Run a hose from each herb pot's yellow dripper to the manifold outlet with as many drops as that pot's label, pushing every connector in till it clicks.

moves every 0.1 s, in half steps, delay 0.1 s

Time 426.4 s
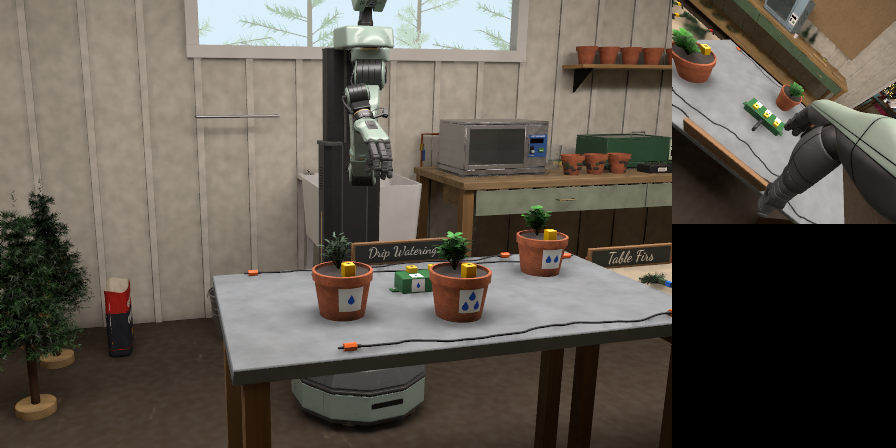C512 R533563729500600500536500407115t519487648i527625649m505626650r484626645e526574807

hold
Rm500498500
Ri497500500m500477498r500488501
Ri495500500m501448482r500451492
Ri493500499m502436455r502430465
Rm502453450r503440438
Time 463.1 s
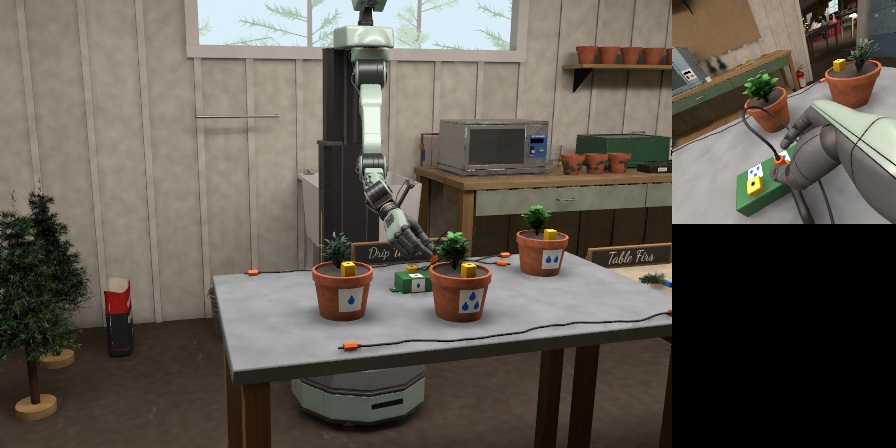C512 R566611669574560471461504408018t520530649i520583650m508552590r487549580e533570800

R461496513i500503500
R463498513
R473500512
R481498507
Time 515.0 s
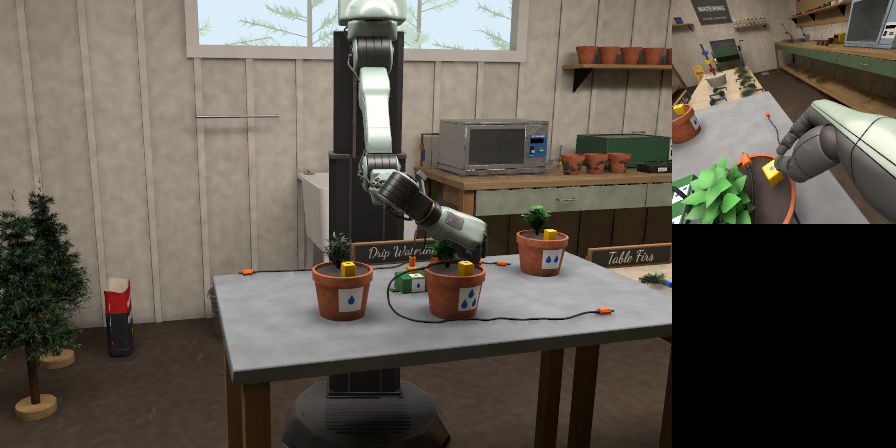C512 R580594599528576558590501456000t519543648i522570651m508552584r487549575e531556661

R520482501497528516500t500496500m500500502
R520488505497530516500m500500502
R519492509499530516500
R519494509499528518500m500500501
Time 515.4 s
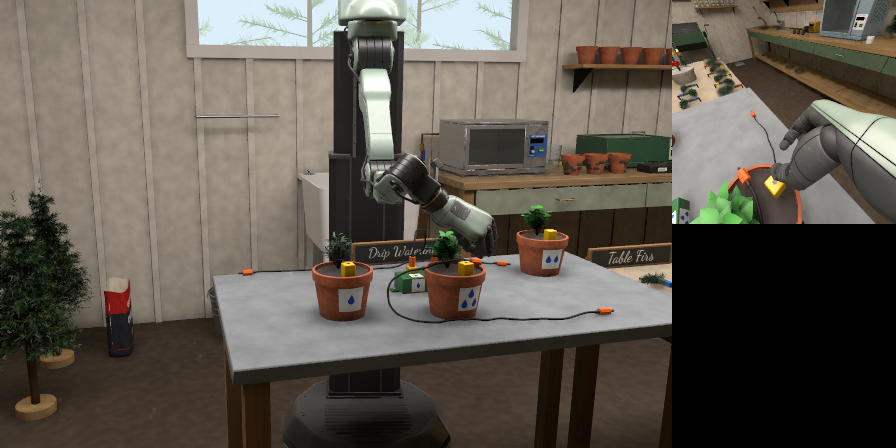C512 R585591599530581551579510439014t519533648i521580651m508552589r487548580e533562669

R517496509499528518500
R517498511499530518500
R517500515497530518500t501501500
R515502517497528518500
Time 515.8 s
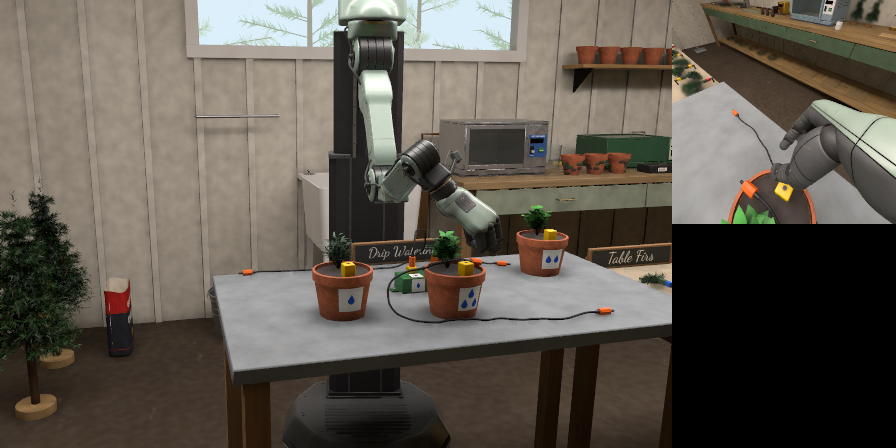C512 R588590600529585543561519423014t519533648i521580651m508552590r487548580e536566677

R515510519499528518500
R512514521499528516500
R511514519497526514500
R509512517499520512500
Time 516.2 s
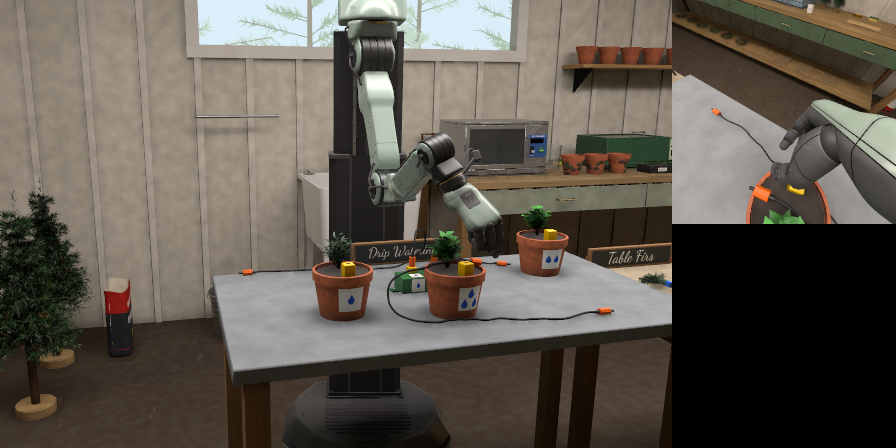C512 R591592604526590536539524411013t520534648i521580651m508552590r487548580e539570685

R505508512499512508500
R502506506500508506500
hold
hold
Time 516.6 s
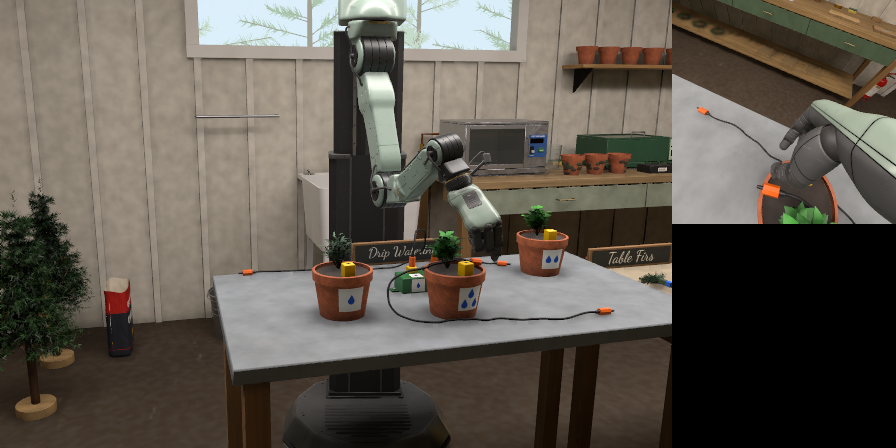C512 R593594607524592532527525407013t520534648i521580651m508552590r487548580e541572689

R500500500
hold
hold
R500502504504498502500
R497504510510498507500
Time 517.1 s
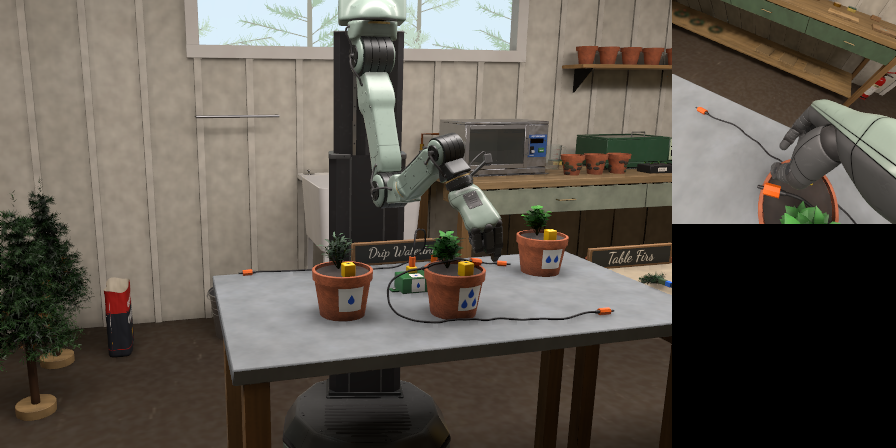C512 R593595607524592532527526407013t520534648i521580651m508552590r487548580e541572689

R497508516517498513500
R497512520525496520500
R494514524527496520500
R492514521523496518500
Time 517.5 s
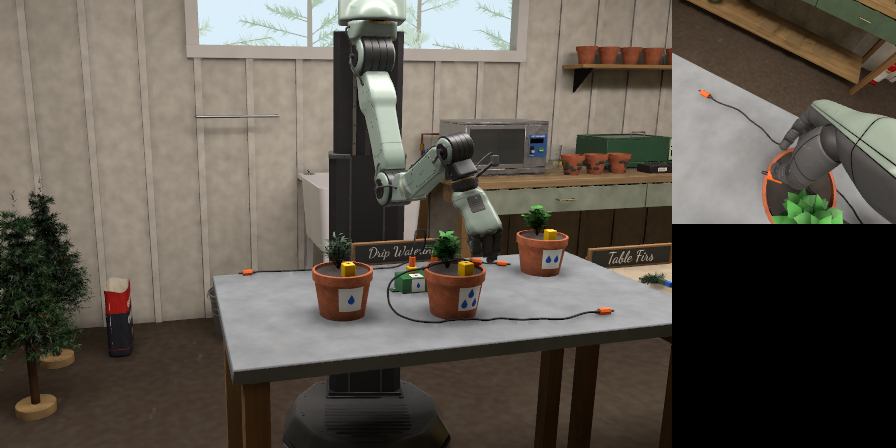C512 R591597611513588546525542413013t520534648i521580651m508552590r487548580e543569685

R489518519517498513500
R485520515509498509500
R485522513
R485520511
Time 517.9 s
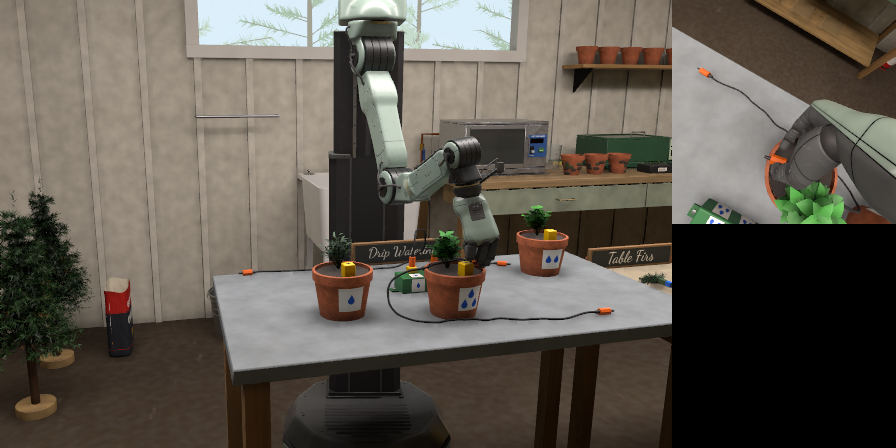C512 R588600615504583555522553418013t520534648i521580651m508552590r487548580e545568682

R489516507
R492514505
R492514505i499504501
R492514505504502500500i499505501
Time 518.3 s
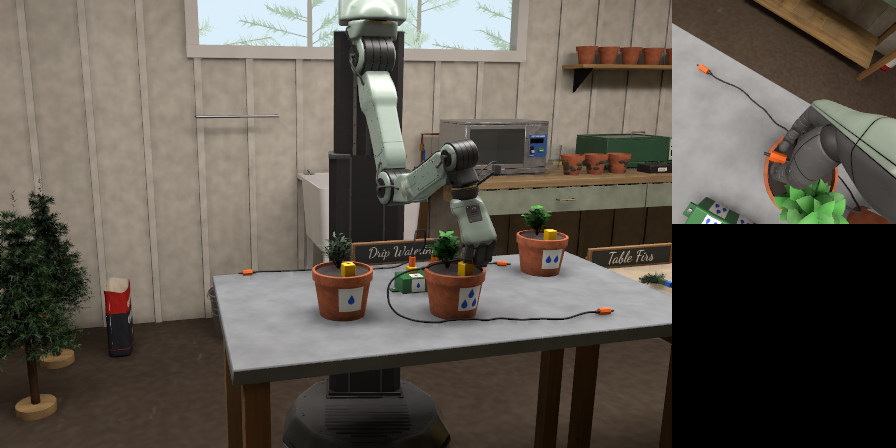C512 R587602616504584554523551417011t520534648i521576650m508552590r487548580e544569684

Ri498506501
Ri498507501
hold
Ri498508501
hold
Ri498509501
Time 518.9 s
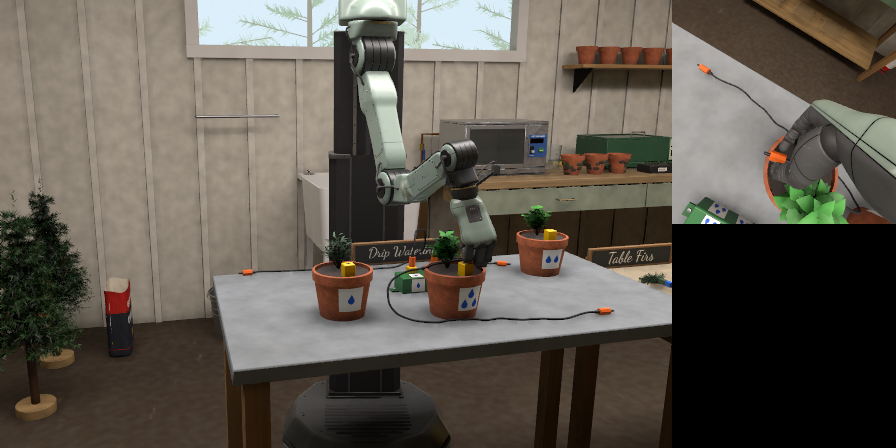C512 R587602616504585553524551417011t520534648i521576649m508552590r487548580e544569684

R492512505504504500500i498509502
R494506504494506496500
R494500504485506491500t500501500i499506501
R494498506477504488500t500506499i500499500m500500498r500500498
R493502510473500488500t499509498i501492498m500499496r500500496
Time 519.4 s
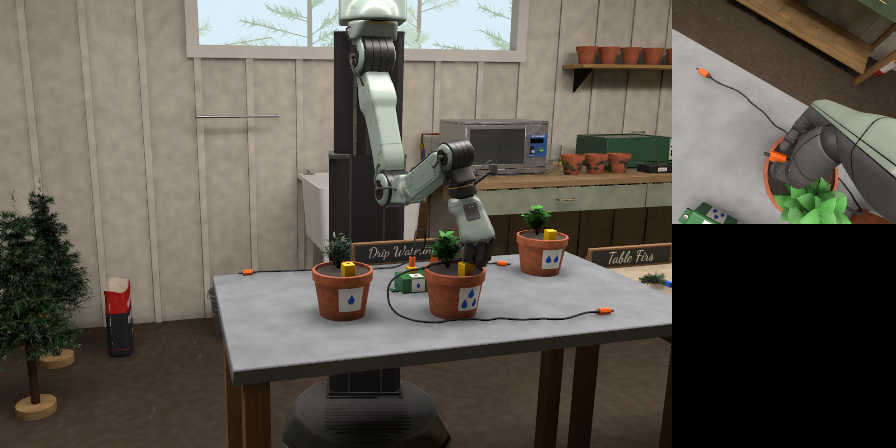C512 R587601616508587548524545414010t521535648i520578650m508553590r487548580e542571688

R493504512473498486500t498506499i501492498
R491504509475498486500t496493502i499503501m500500502r500500502
R491506507483498491500t495488503m500500503
R494508506488498493500t494487502
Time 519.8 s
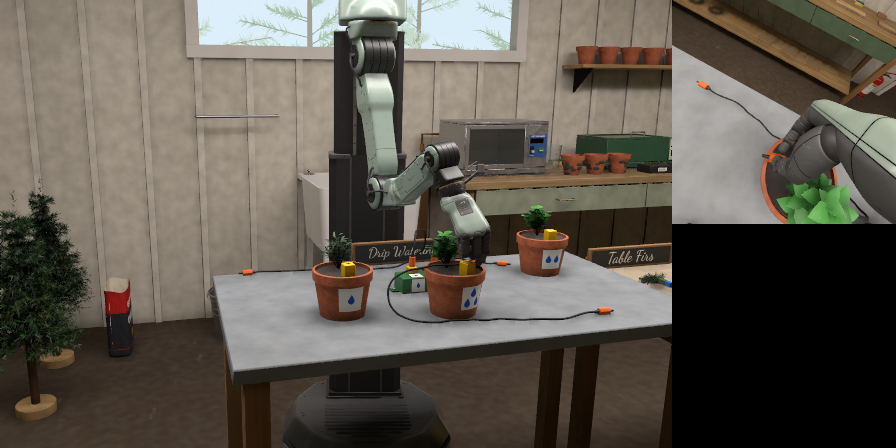C512 R587602617515594530528525407001t523543647i521573649m508552587r487548577e537575700

Rt494490501m500501501
Rt493493500
hold
Rt493496499
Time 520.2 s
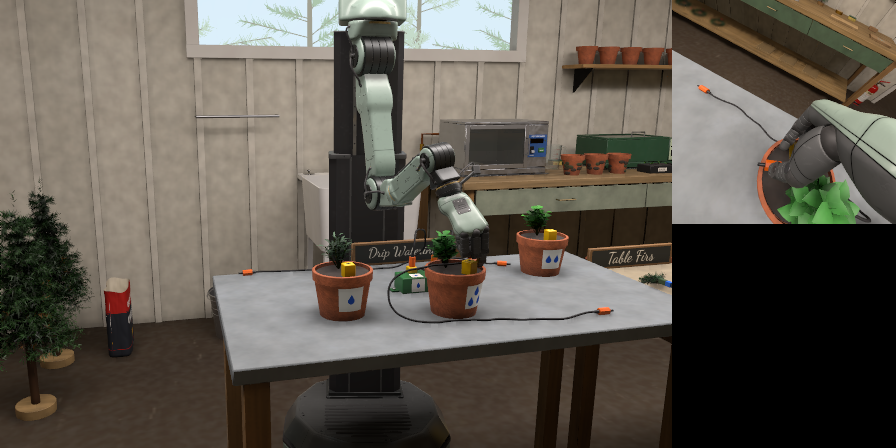C512 R587602617517595527529521407014t522532649i520578651m508553590r487548580e536576703

Rt493498499i500500499
Rt492499499
R494508502
Rt493500500i500501500
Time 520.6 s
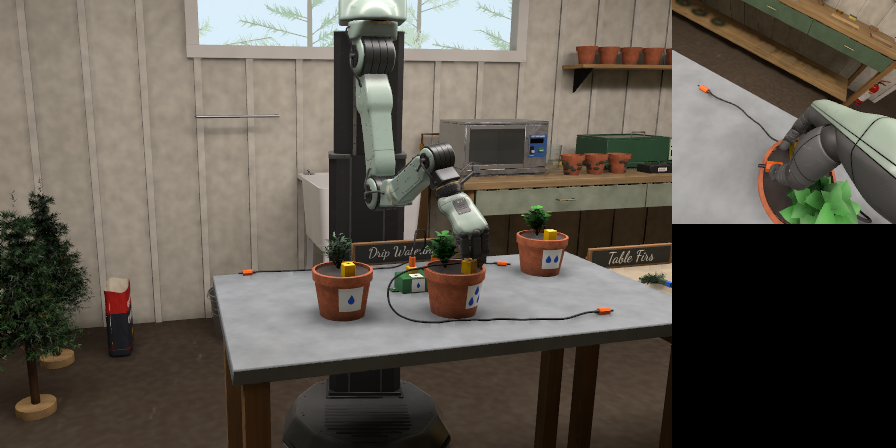C512 R587602617517595527529521407015t520530649i521577650m508553590r487548580e536576703

R496506502t494501500
R500496502
R504486500t494501499
R510474497t496501499
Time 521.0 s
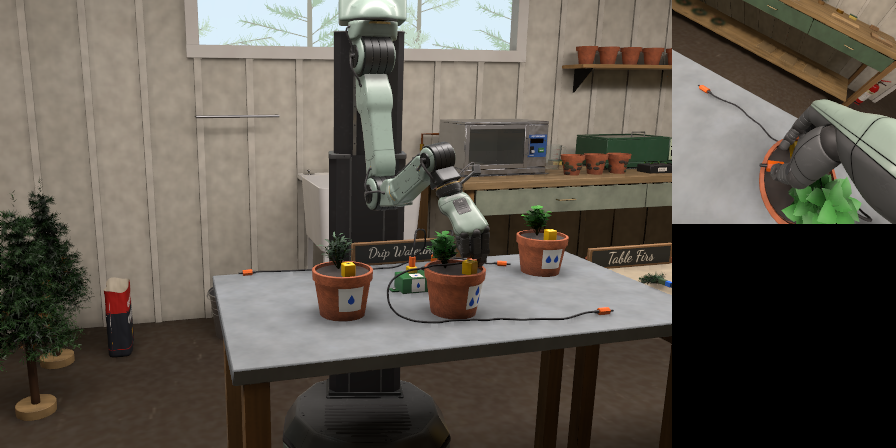C512 R587601617517595527529521407014t517532649i521578650m508553590r487548580e536576703

R515468493t499501500
R517472489t504501500
R517480485t505501500
R511490491t505501500
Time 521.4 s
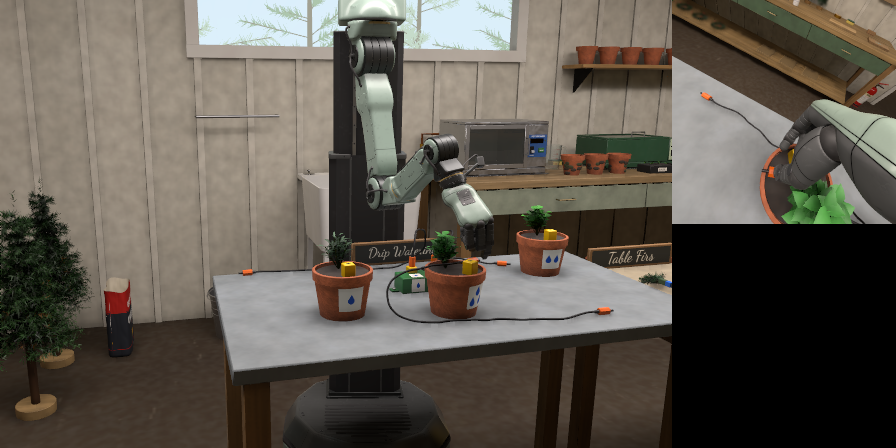C512 R590596616518595526529520406013t515533648i521578650m508553590r487548580e538575699

hold
hold
hold
hold
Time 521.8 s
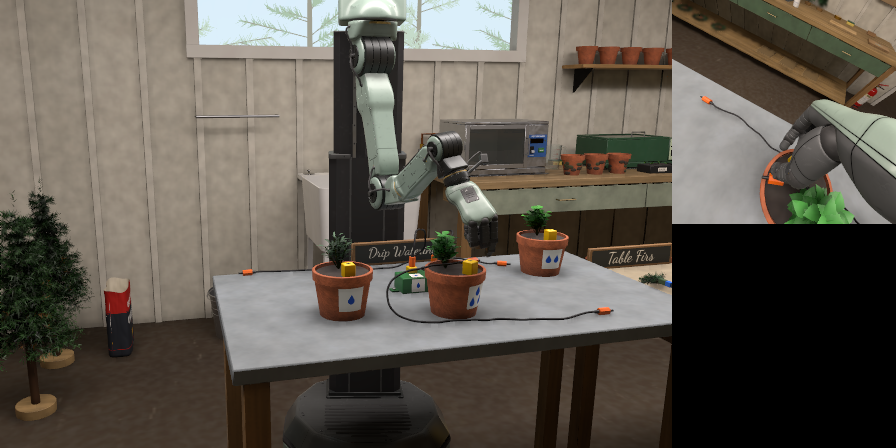C512 R591594615518595526529520407012t519534648i521578650m508553590r487548580e539575698

R500500498
hold
hold
R500498502496500504500t500499500
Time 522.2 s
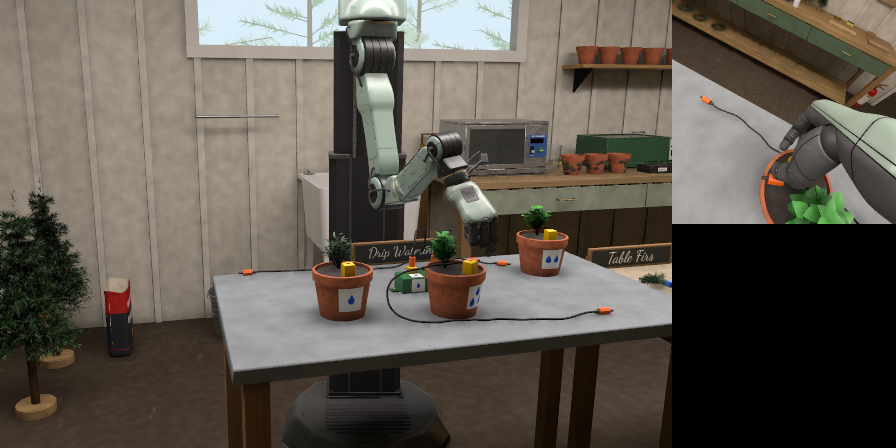C512 R591594615518595526529520407012t519534648i521578650m508553590r487548580e539575698

R504496504493498508500
R508494507489494515500
R508494507484492521500
R509492509480490527500
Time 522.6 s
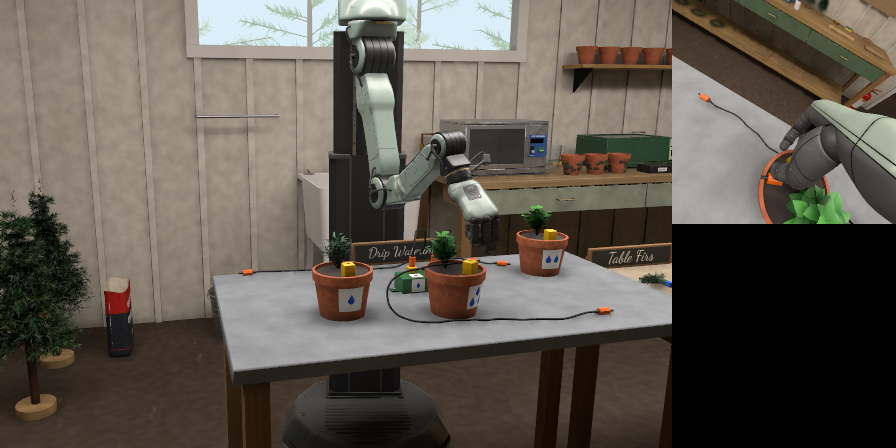C512 R591594615511597521530517406013t519533648i521578650m508553590r487548580e540575699

R511492511478488528500
R511492513478488528500
R509494513478488528500
R505496512478488528500
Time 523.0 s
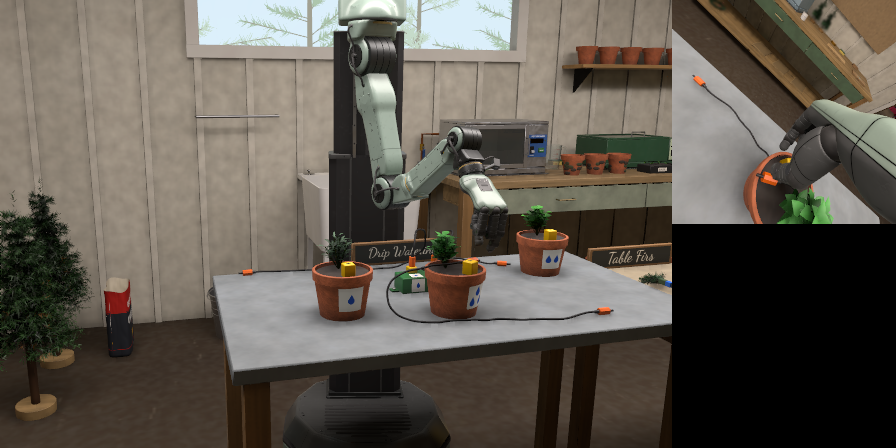C512 R593592617490599505535509407013t519533648i521578650m508553590r487548580e543575702

R503496514478488528500
R499498518478488528500
R495502520478488528500
R495504518480490527500
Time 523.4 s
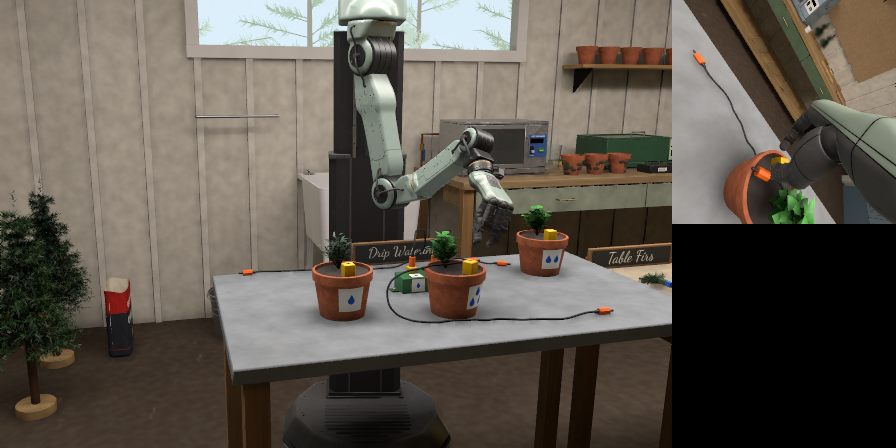C512 R592591619469594487543501410013t519533648i521578650m508553590r487548580e543576708

R495502516482492523500
R497502512487494517500
R497502508491496511500
R498502502496498506500
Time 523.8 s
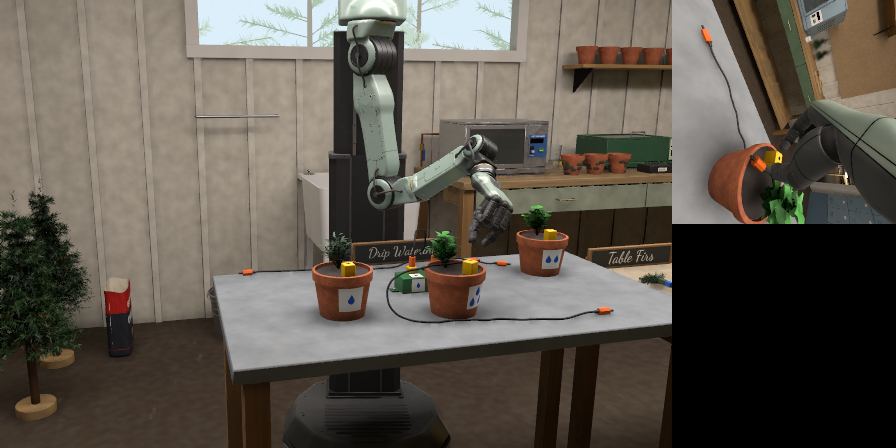C512 R591591622455585472549497413013t519533648i521578650m508553590r487548580e540578714

hold
hold
hold
hold
R496510502
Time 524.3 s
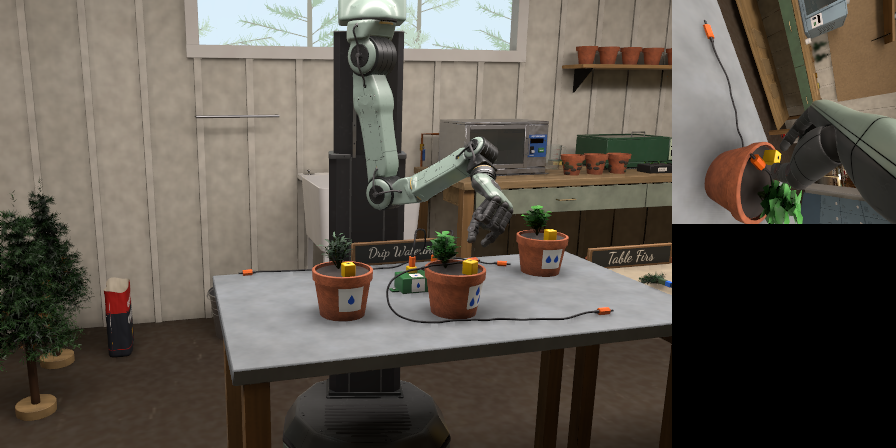C512 R590591622453583470549496413013t519533648i521578650m508553590r487548580e540578715

R492522501498500498500
R488536501494500496500
R486544501492500495500
R488542501
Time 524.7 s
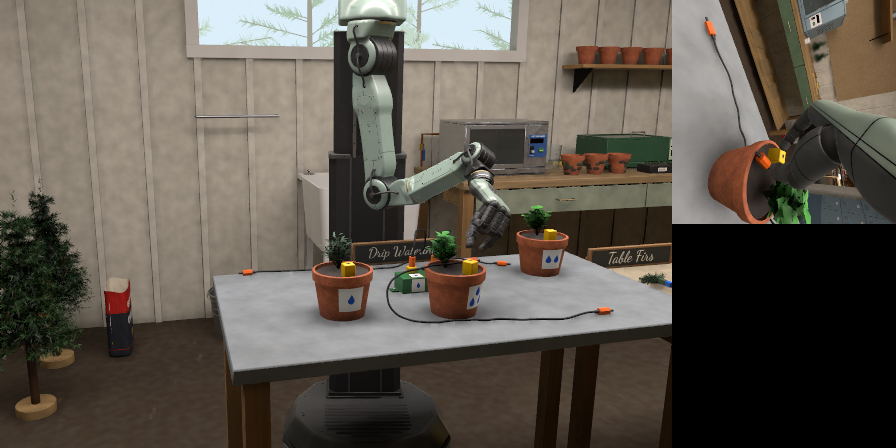C512 R589596622454583468549494413013t519533648i521578650m508553590r487548580e537578718

R492534499
R496522498
R498514498
R500506500
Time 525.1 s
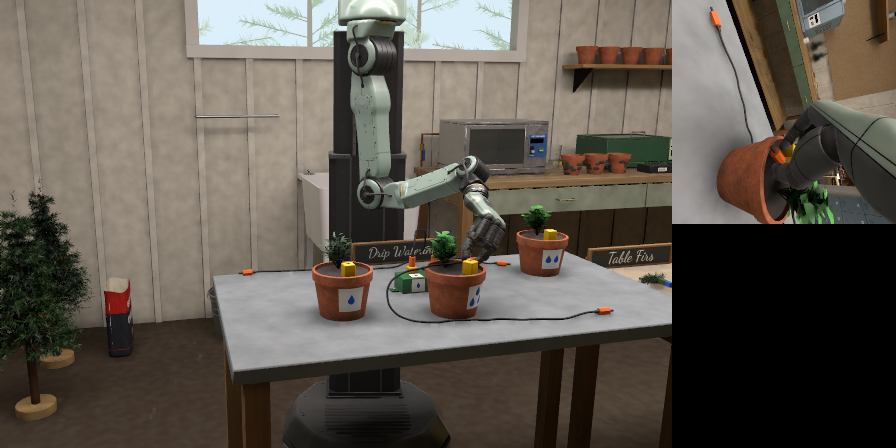C512 R587603622455583467549492413013t519533648i521578650m508553590r487548580e533579721

R498506500
Rt502500501
Rt503499501
hold
Rt504499501
Rt503501500
R498504500t502505500i500497500
Rt502505500
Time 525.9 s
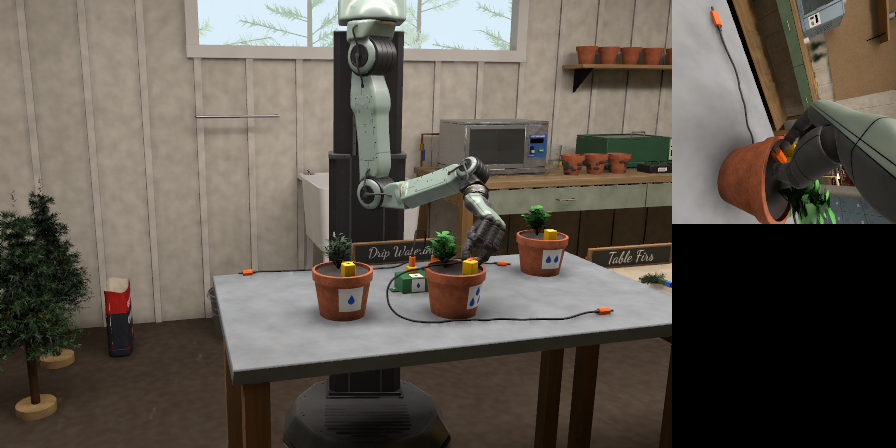C512 R587603622455583467549492413012t518534649i521578650m508553590r487548580e533579721

Rt502505500
R498502498t502505500i500497500
Rt502505500i500497501
Rt502505500
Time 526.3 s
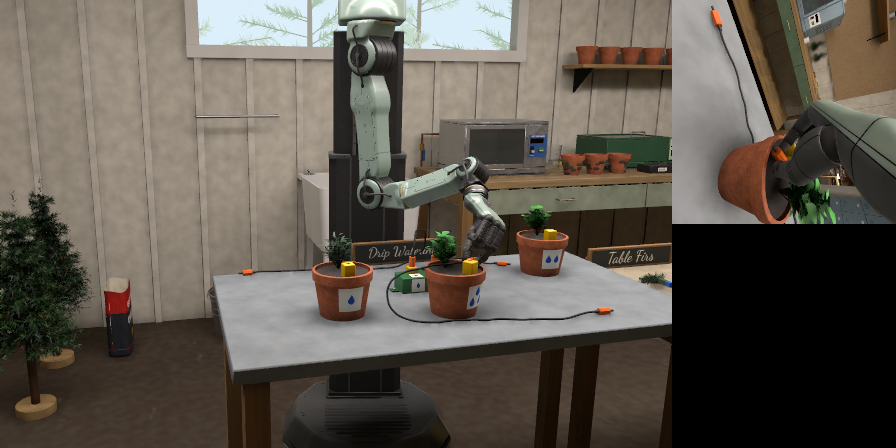C512 R587603622455583467549492413006t517538649i521575650m508553590r487548580e533579721

Rt502501500i500499500
Rt503508498i501493498m500500498r500500499
Rt503515495i502485495m500499496r500500496
R500500500t504521493i503481493
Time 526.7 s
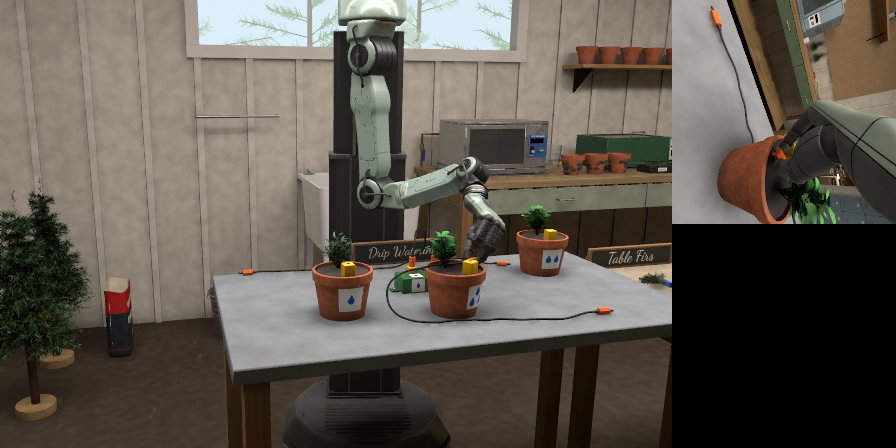C512 R587603622455583467549492413003t517540649i521573650m508553590r487548580e533579721

R500496500m500500496r500500496
R500490500t503517494i503483494m500500496r500500497
R500486500t503511497i502490497m500500496r500500497
R500484500t502509498i501492498m500500496r500501497
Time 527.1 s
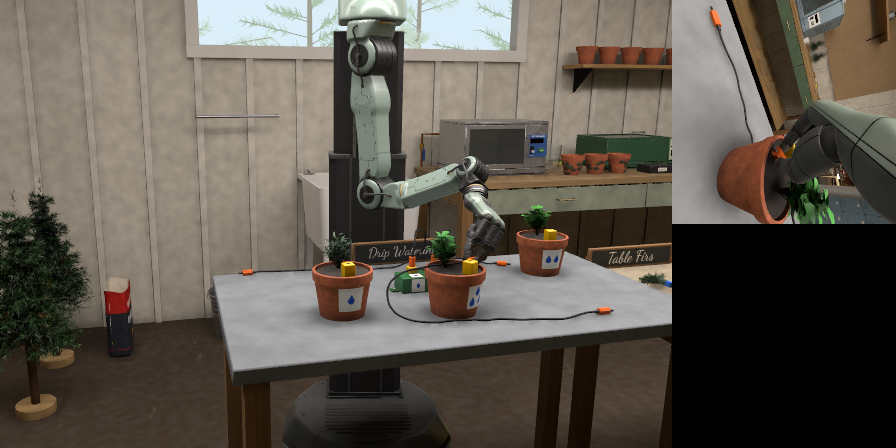C512 R587603622455583467549492413001t518542648i521572650m508553584r487548575e533579721

R500482500m500500496r500501497
R500472500m500500496r500501497
R502458498m500500497r500501497
R500448496m500500497r500501497
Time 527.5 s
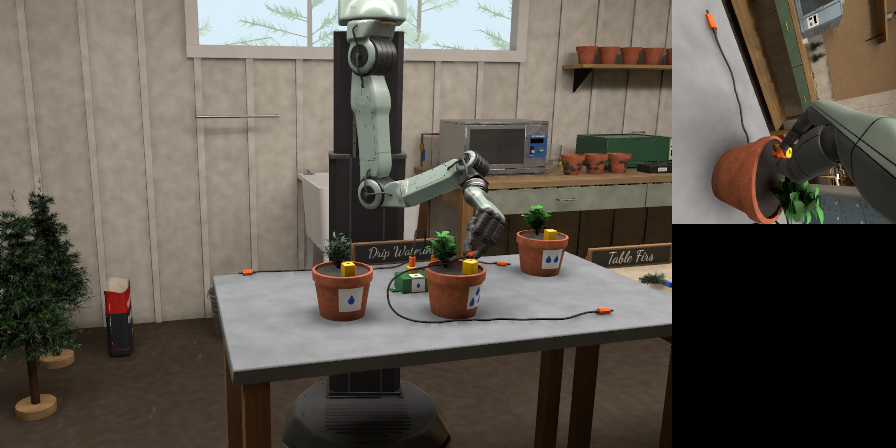C512 R587598622455583467549492413002t518541649i521573650m508553580r487549571e534579720

R499440492
R497434486m500501498r500502498
R498426478t502512496i502489496
R496422470t502514496i502487496
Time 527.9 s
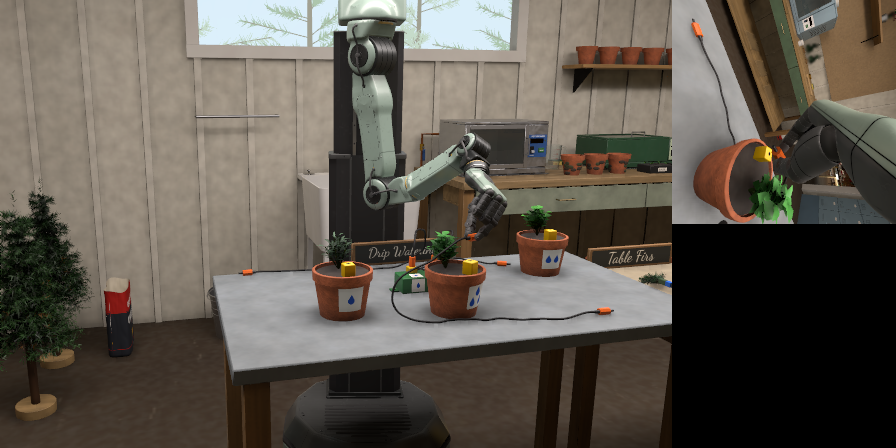C512 R587585620456583466549491413002t518541649i521573650m508553577r486551568e538578716

R495420465t502512496i502489496
R494424467t501509497i501491497
R496430472
R497450482t501510497i501490497
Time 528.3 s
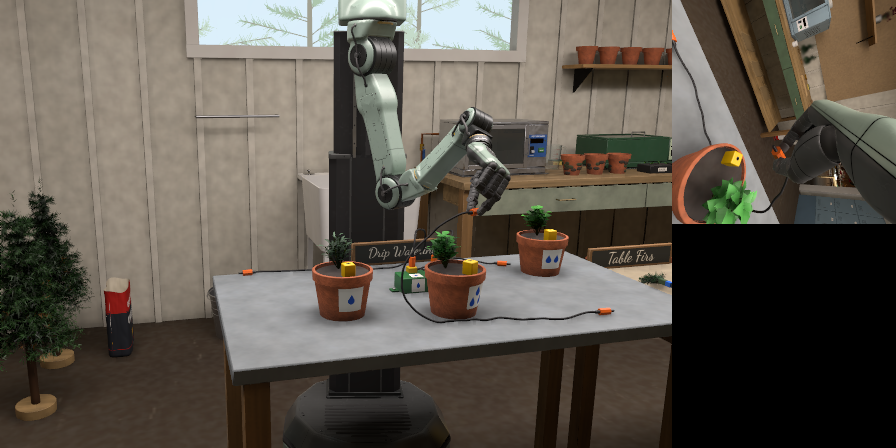C512 R586568613455583467549492413002t518542649i521572650m508554576r486552567e547575705

R497470488i501491498
R498486494
R500494498
hold
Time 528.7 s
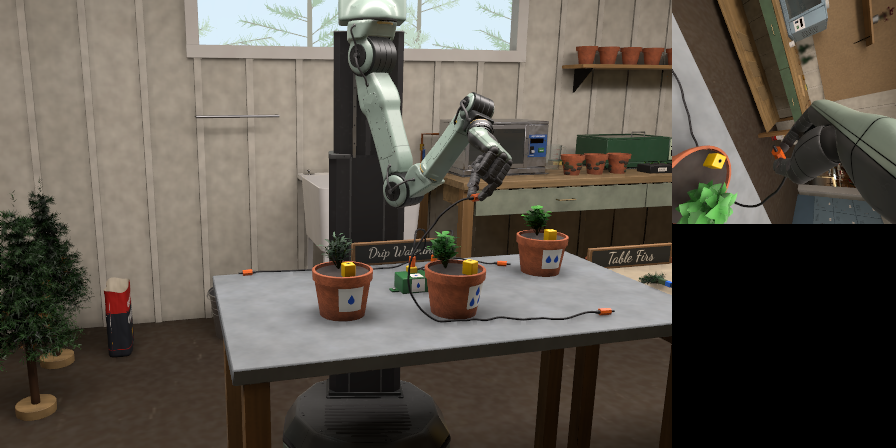C512 R585560610455583467549492413002t518541648i521573650m508554576r486552567e551573699

hold
hold
R506502494498508498500
R515504487498518496500
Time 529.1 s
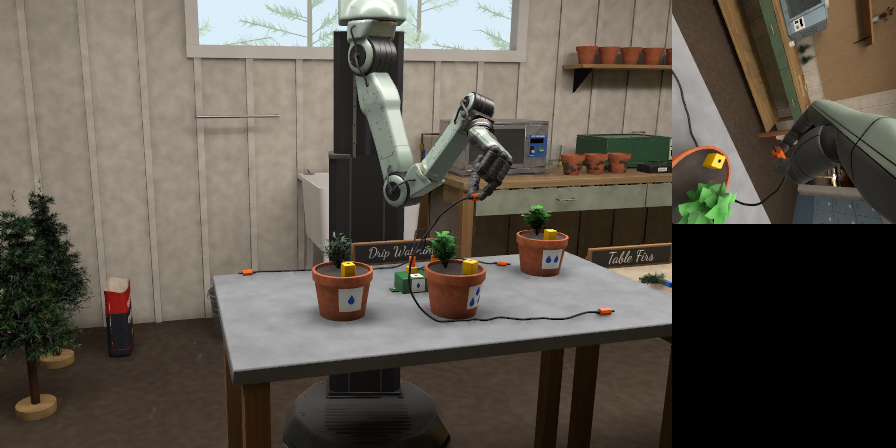C512 R585560610455583467549492413002t518541648i521573650m508554576r486552567e551573699

R528510476498522496500
R541514467500524496500i502489496
R553518458504524496500
R560520452506526496500t501513497i502488496
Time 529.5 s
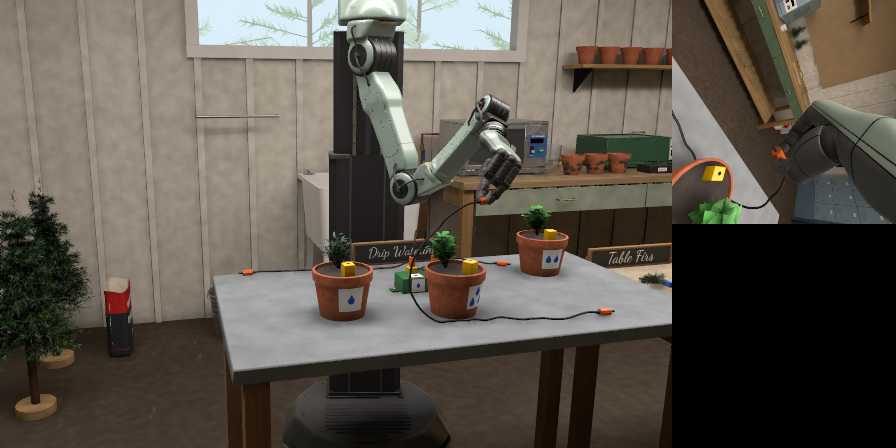C512 R591562605453584473535490407002t518541648i521572650m508554576r486552567e558570695

R563524457506526496500t502515496i502486496
R565526467505526492500t502517495i502484495
R561528485503526488500t503519494i503482494
R556528500503524486500t503520493i504480493
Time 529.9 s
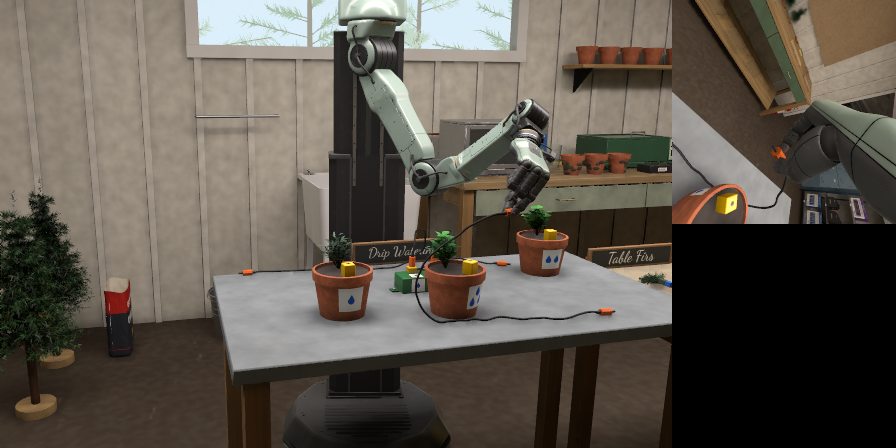C512 R604568597452587488515494401002t518542649i521572650m508554576r486552567e570561685

R545524509501520486500
R533518513499518488500
R525516514497516488500
R525514514497516488500
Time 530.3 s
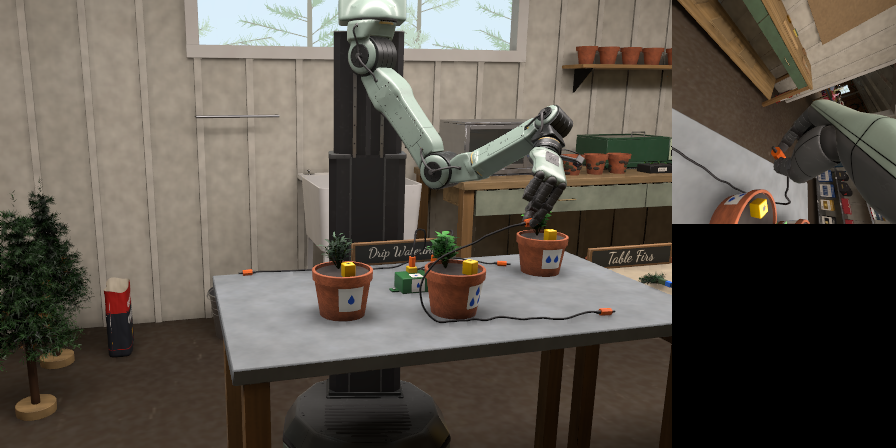C512 R615573598458591496497494400001t517542648i523572650m508554576r486552567e576556683

R527516514499518490500t504517495i501483494
R527516514499520490500t504515496i501485495
R527516516497520490500t504517495i501483494
R527516516497520488500t504519493i502482493
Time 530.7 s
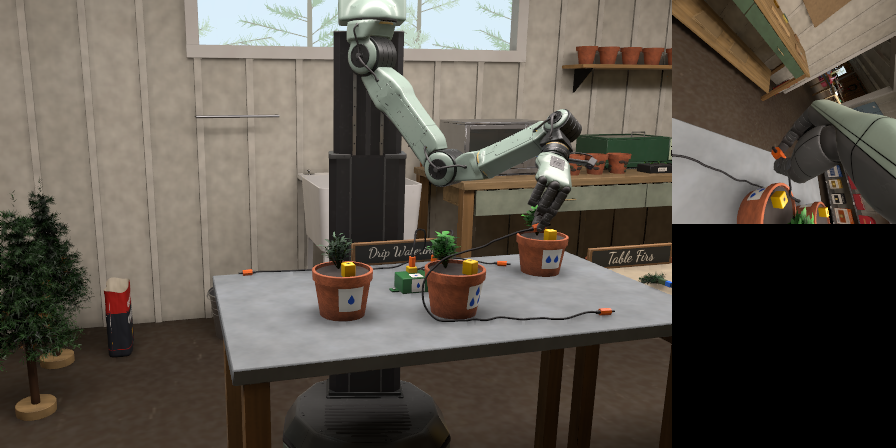C512 R621577602466594500483493402001t517542649i522572650m508554576r486552567e580554683

R523516518497520488500t504520493i502481493
R518514521495520488500i503481493
R520514522493520487500t504517494i503484494
R520514524493518487500t504511497i502490497
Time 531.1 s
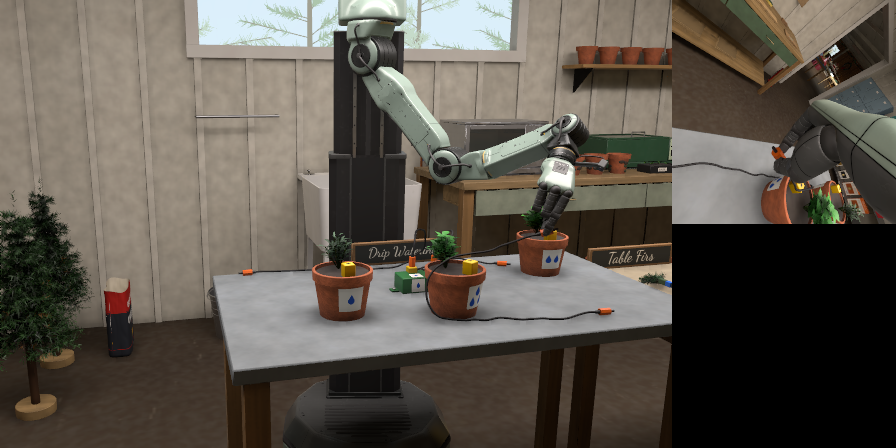C512 R627581606475597501467493406001t517542649i521572650m508554576r486552567e582553685

R516514525493516485500t503509497i501492497
R514512529491516483500
R512512531491516483500
R512512531491514481500
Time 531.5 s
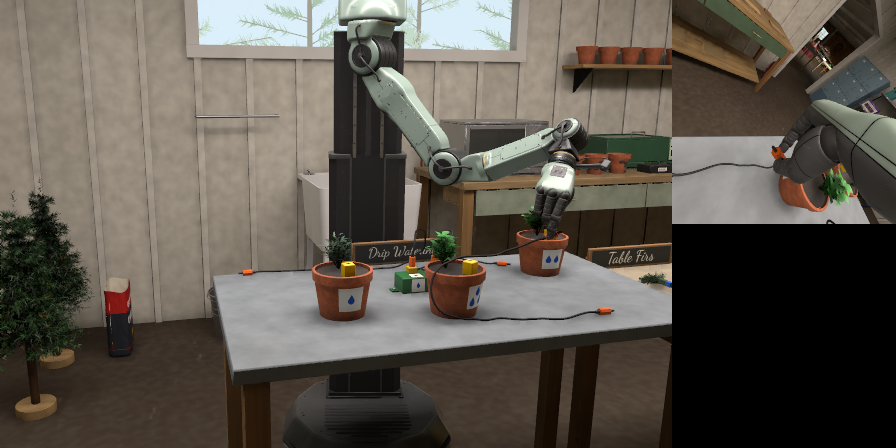C512 R631584611485599498454491412002t518541648i521572650m508554576r486552567e582555688

R510512531494514479500
R510510533494514477500
R508512533496514476500
R507512535498514476500
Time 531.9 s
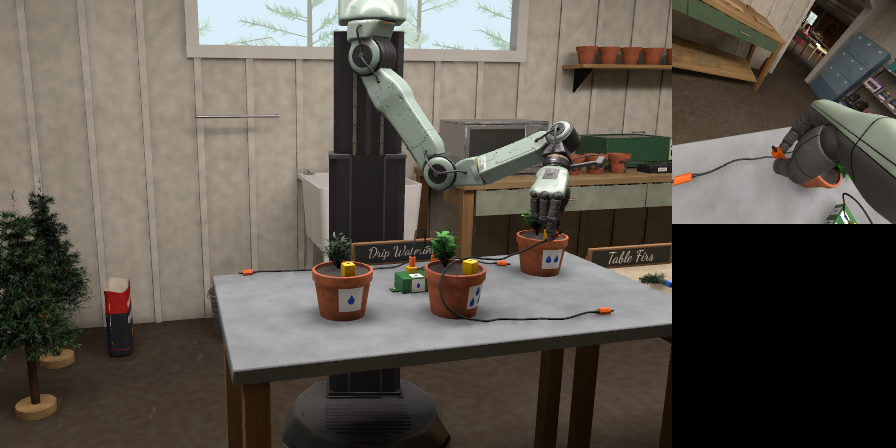C512 R634586618500600493443494418002t518541648i521572650m508554576r486552567e579560693

R505510535500514476500
R506512533500514478500
R508512533502512478500
R508514533504512478500
